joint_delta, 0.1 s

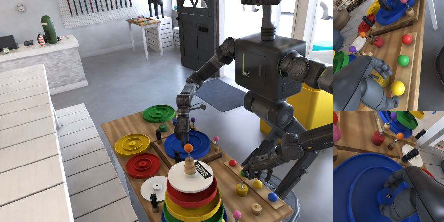R joints 28 41 -49 112 48 -59 -2, 399 -110 44, 0 0 -100, 61 80 0, 31, tips 15 24 124, 24 70 125, 6 71 125, -10 43 56, -22 42 51. L joints 20 88 -60 126 68 -22 -12, 282 288 61, 0 0 -100, -62 78 0, 47, tips 15 -16 124, 24 -77 126, 6 -78 125, -10 -40 66, -22 -39 60. Torso joints 288. Base. Camera 890 879 845, -33 -81 -48, -90 42 -10

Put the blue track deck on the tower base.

R497500499499498503499485t502520494i498488497m500490497r500500500l500500500 L500500500500500500500501t500500500i500499500m500500500r500500500l500500500 B500500500
